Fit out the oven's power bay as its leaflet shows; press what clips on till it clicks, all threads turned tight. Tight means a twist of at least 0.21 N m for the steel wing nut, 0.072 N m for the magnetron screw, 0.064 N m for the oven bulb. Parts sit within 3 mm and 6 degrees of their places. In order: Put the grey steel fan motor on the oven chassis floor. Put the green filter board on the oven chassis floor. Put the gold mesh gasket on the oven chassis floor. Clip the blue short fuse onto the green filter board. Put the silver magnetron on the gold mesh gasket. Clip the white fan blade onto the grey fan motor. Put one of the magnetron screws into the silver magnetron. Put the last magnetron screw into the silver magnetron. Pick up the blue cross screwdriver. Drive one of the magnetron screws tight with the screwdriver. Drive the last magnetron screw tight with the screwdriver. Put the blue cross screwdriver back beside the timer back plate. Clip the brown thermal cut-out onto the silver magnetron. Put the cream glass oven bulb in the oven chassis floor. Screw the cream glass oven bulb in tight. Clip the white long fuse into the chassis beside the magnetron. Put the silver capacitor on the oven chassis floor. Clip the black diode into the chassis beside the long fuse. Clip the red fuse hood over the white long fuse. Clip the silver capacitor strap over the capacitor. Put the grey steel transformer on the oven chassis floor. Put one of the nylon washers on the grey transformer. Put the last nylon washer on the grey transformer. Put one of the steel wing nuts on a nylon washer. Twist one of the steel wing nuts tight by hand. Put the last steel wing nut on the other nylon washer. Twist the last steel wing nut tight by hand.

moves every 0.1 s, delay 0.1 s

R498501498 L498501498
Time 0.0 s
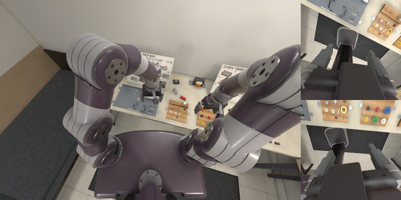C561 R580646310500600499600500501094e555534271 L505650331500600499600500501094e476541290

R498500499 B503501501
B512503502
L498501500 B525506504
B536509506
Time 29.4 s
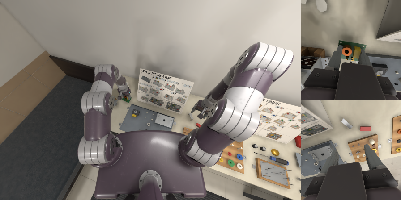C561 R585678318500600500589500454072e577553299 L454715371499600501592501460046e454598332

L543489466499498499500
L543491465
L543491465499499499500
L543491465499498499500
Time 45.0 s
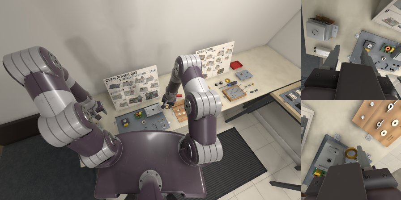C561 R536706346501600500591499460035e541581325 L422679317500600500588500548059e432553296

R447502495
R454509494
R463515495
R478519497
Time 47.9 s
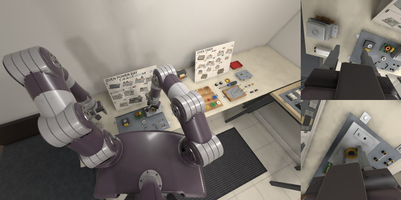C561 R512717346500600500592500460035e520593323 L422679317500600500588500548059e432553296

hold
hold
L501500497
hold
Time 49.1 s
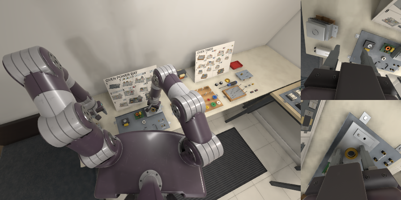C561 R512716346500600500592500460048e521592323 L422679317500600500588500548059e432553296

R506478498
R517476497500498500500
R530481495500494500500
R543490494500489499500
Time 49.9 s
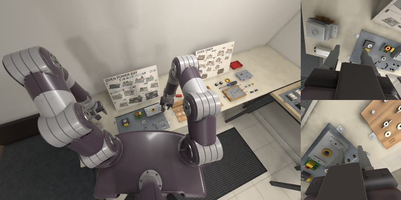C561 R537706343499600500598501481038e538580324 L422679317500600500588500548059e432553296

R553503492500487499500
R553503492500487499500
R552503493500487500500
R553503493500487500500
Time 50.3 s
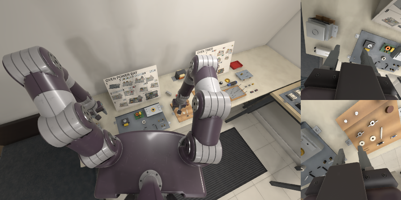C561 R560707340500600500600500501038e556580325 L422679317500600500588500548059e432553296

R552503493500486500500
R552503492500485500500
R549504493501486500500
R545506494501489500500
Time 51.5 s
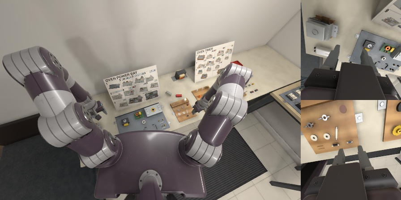C561 R596711336500600500594500534038e588586317 L422679317500600500588500548059e431553296

hold
hold
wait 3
R498500498
hold
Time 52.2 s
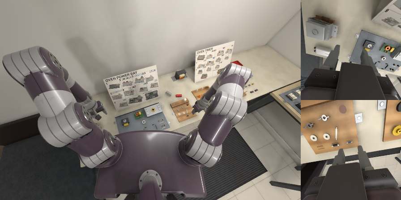C561 R596712336500600500594500534038e588587318 L422679317500600500588500548059e431553296

hold
hold
R499508499
R498515499500498500500
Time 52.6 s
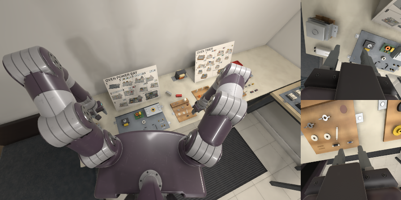C561 R596711336500600500594500534038e587586318 L422679317500600500588500548059e431553296

R498518499
R499518499
R499517498
R500514498
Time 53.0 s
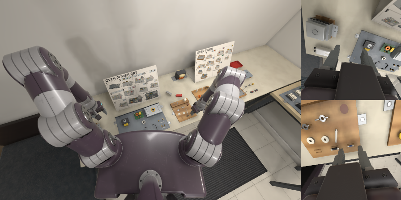C561 R595719336501600499593500536038e588593320 L422679317500600500588500548059e431553296

R500511498
R500508498
hold
hold
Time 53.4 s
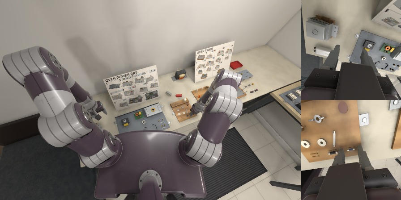C561 R595724336501600499593500536038e588598321 L422679317500600500588500548059e431553296

hold
R499501498501500501462
hold
R500500499
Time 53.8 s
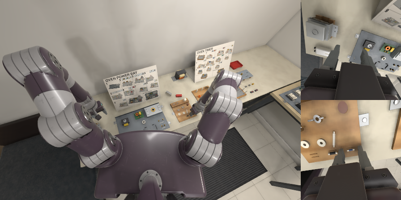C561 R595724336500600500593500536026e588598320 L422679317500600500588500548059e431553296

hold
hold
hold
R499490498 L502501498
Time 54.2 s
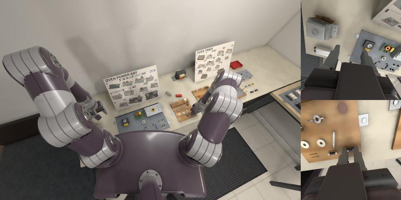C561 R596724336500600500593500536019e588598320 L422679317500600500588500548059e431553296

R498478498 L503501498
R493468498 L502501497
R485465497
R470473496
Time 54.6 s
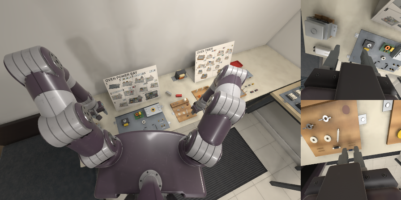C561 R593713336501600501593499536019e586590319 L423679316500600500588500548059e432553296

R455484495
R448493495
R446499495
R446501495
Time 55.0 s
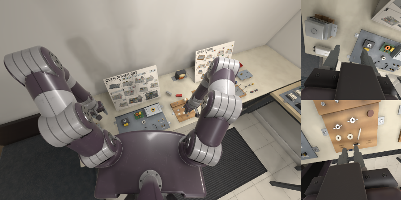C561 R575707335501600500593499536019e574580321 L423679317500600500588500548059e432553296

R446501494
R446501493
R446501494e453506497 Le500506511
R445501494e454507495
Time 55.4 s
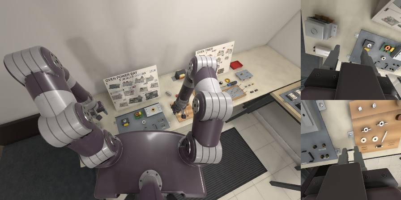C561 R552707333501600500593499536019e554580322 L423679316500600500588500548059e432553296

R446501494e456507492 Le501506510
R446501494e458508491 Le500505511
R446500496e459508491
R446500496e461508490 Le500505511
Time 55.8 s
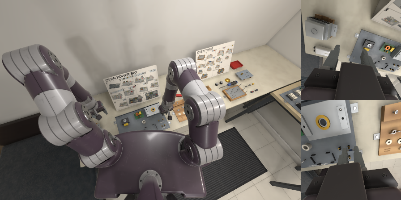C561 R529706331500600500593500536019e535580318 L423678316500600500588500548059e432553297

R447500495
R447501493
R447501493
R446502494
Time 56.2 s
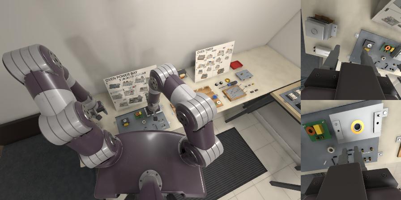C561 R507706329501600500593499536019e518581312 L423678317500600500588500548059e432553297

R448504494
R455510494
R464515495
R480519496
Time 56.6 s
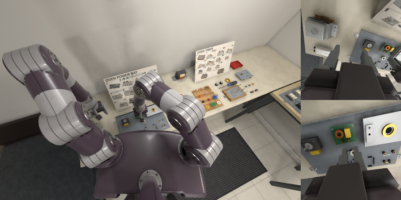C561 R484710328501600500593499536019e502588305 L423678317500600500588500548059e433553297

R493519497
R500512498
hold
R501501498 L501500498
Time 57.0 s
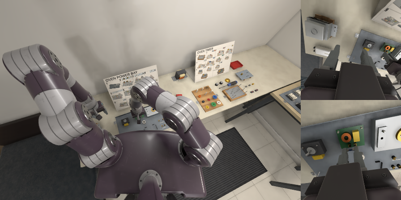C561 R482715327500600500593500536019e501593305 L423678317500600500588500548059e432553297

hold
hold
hold
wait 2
R502500499
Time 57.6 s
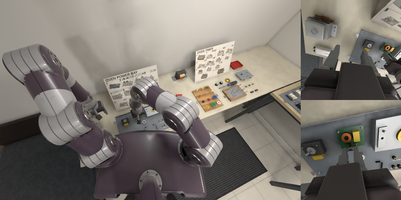C561 R482715327500600500593500536019e500593306 L423678317500600500588500548059e432553297

L502500498
R502501499
hold
hold
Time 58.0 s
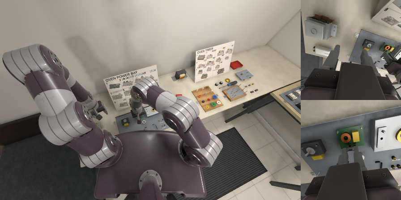C561 R483715328500600500593500536019e501593306 L423678317500600500588500548059e433552297

hold
R503504500
R504508502
R504506501
R502502499
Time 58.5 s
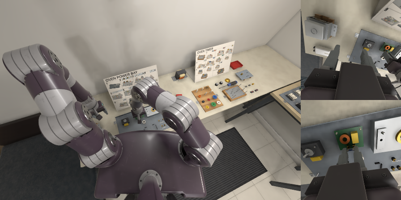C561 R483717329500600500593500536019e501595307 L423678317500600500588500548059e433552297

hold
hold
hold
R501502499
R501503499
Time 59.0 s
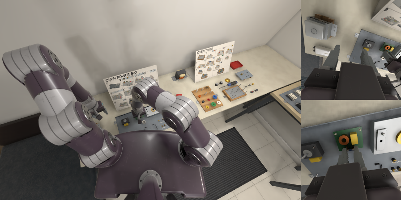C561 R483717329500600500593500536019e501595307 L423678317500600500588500548059e433552297

R500502499
R500501498
R501501498
R503502498
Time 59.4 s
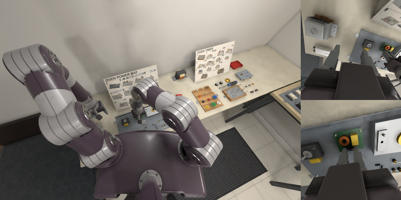C561 R483718329500600500593500536019e501596307 L423678317500600500588500548059e433552297

R502502499
hold
R501502498
R501503498
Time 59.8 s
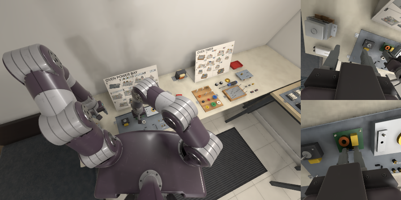C561 R483719329500600500593500536019e501596307 L423678317500600500588500548059e433552297

R501504498
R501505498
hold
hold
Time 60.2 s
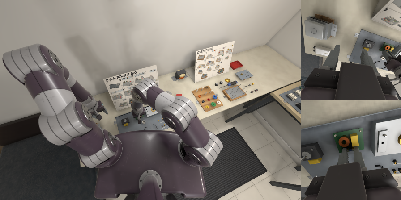C561 R483719329500600501593500536019e500597307 L423678317500600500588500548059e432553297

hold
R501502498500500500513 L492504495500502500523
R501501498 L482508490500503500500
L473512485500503500500
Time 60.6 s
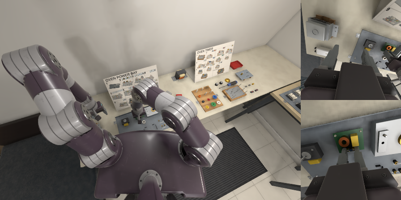C561 R483719329500600500593500536032e500597307 L421679316500600500589500546079e431553297

R501498499 L467515482500504500500
R504489498 L462517480500505500500
R510480497500501500500 L460518479500505500500
R525478496500505500500 L463516480501504501500
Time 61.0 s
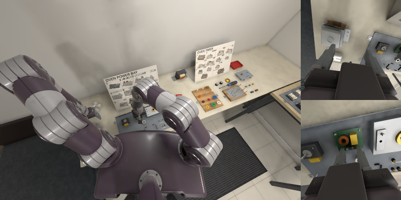C561 R484716328500600501593500536032e501595307 L406686309501600499592499540082e419559294

R540480495500510500500 L468514482501504501500
R549482495500512500500 L476511486500504501500
R552483495500512499500 L483508490500503501500
R553483494500513499500 L491504494
